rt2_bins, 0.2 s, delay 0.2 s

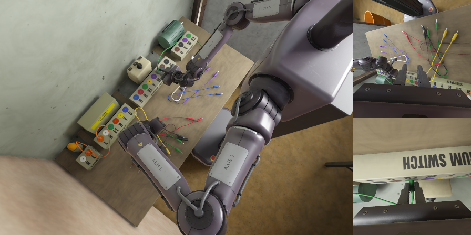R 538 74 890, 86 0 -50, 0 100 -1, 11. L 304 364 1103, -4 -50 -86, 19 85 -50, 24. Base. Camera 173 486 1939, 11 -23 -97, -81 -59 5

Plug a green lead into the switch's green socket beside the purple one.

0 127 128 128 128 128 128 194 128 128 128 128 128 128 200 128 128 128
